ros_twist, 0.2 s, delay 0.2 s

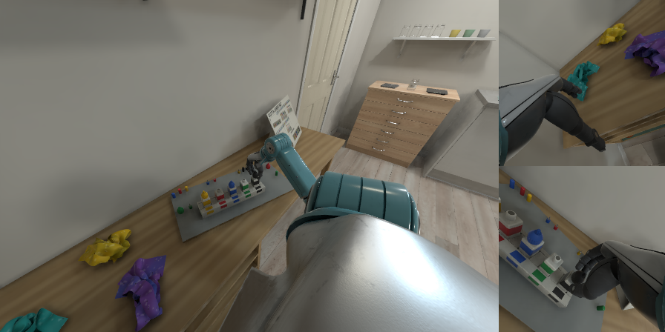R 369 -572 889, -1 -1 -100, 90 -43 -1, 31, tips 15 24 124, 24 70 125, 6 69 125. L 373 179 914, -6 0 -100, -100 0 6, 96, tips 15 12 123, 21 -106 124, 4 -106 125. Base. Head -60 38. Camera 113 -75 1370, 39 -68 -61, -87 -50 0

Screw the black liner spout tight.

right_twist: {linear: {x: 0.002, y: -0.002, z: 0.002}, angular: {x: 0.00, y: 0.00, z: 2.04}}
right_gripper: {position: 0.031}
right_thumb: {thumb_x: 0.000, thumb_y: 0.000, thumb_z: 0.000}
right_index: {index_x: 0.000, index_y: 0.000, index_z: 0.000}
right_middle: {middle_x: 0.000, middle_y: 0.000, middle_z: 0.000}
left_twist: {linear: {x: 0.000, y: 0.000, z: 0.000}, angular: {x: 0.00, y: 0.00, z: 0.00}}
left_gripper: {position: 0.096}
left_thumb: {thumb_x: 0.000, thumb_y: 0.000, thumb_z: 0.000}
left_index: {index_x: 0.000, index_y: 0.000, index_z: 0.000}
left_middle: {middle_x: 0.000, middle_y: 0.000, middle_z: 0.000}
cmd_vel: {linear: {x: 0.000, y: 0.000}, angular: {z: 0.00}}
head: {pan: 0.00, tilt: 0.00}
